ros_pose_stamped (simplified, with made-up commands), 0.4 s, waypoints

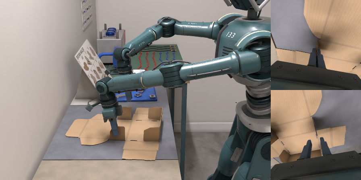R 526 -118 115, -13 2 -99, -9 -100 -1, 28. L 576 88 40, -17 1 -98, -9 -100 0, 2. Base. Camera 448 1487 727, 3 -94 -34, -100 -3 -2
right_pose: {position: {x: 0.5262, y: -0.1181, z: 0.1151}, orientation: {x: -0.997, y: 0.044, z: 0.067, w: 0.006}}
right_gripper: {position: 0.0282}
left_pose: {position: {x: 0.5761, y: 0.0882, z: 0.0400}, orientation: {x: -0.995, y: 0.045, z: 0.087, w: 0.002}}
left_gripper: {position: 0.0023}
base: {forward: 0.0000, left: 0.0000, turn_left: 0.000}

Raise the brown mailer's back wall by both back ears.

right_pose: {position: {x: 0.5262, y: -0.1180, z: 0.1151}, orientation: {x: -0.997, y: 0.045, z: 0.065, w: 0.009}}
left_pose: {position: {x: 0.5685, y: 0.0903, z: 0.0472}, orientation: {x: -0.999, y: 0.044, z: -0.031, w: -0.002}}
left_gripper: {position: 0.0000}
base: {forward: 0.0000, left: 0.0000, turn_left: -0.001}
